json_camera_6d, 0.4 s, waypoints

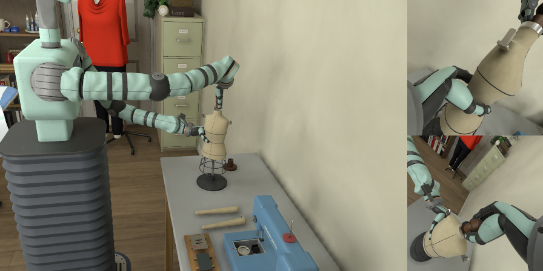R 62 -127 1387, -5 90 43, -1 -43 90, 17, tips 12 23 104, 18 55 105, 3 50 106. L 46 15 1461, 55 53 -65, -82 21 -53, 57, tips 12 -5 104, 18 -74 105, 4 -74 105. Base. Camera 860, 6 -90 -43
{"right": {"position": [0.062, -0.127, 1.387], "rotation": [-0.999, -0.046, -0.028, -0.005, -0.431, 0.902], "gripper": 0.017, "thumb": [0.012, 0.023, 0.104], "index": [0.018, 0.055, 0.105], "middle": [0.003, 0.050, 0.106]}, "left": {"position": [0.046, 0.015, 1.461], "rotation": [0.148, -0.819, -0.554, -0.825, 0.206, -0.526], "gripper": 0.057, "thumb": [0.012, -0.005, 0.104], "index": [0.018, -0.074, 0.105], "middle": [0.004, -0.074, 0.105]}, "base": [0.000, 0.000, 0.000]}

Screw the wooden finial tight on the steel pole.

{"right": {"position": [0.062, -0.126, 1.387], "rotation": [-0.757, -0.322, 0.568, 0.651, -0.291, 0.701], "gripper": 0.000, "thumb": [0.014, 0.035, 0.102], "index": [0.017, 0.047, 0.104], "middle": [0.003, 0.048, 0.104]}, "left": {"position": [0.046, 0.015, 1.460], "rotation": [0.149, -0.819, -0.554, -0.825, 0.206, -0.527], "gripper": 0.042, "thumb": [0.015, -0.023, 0.103], "index": [0.017, -0.061, 0.105], "middle": [0.004, -0.067, 0.104]}, "base": [0.000, 0.000, 0.000]}
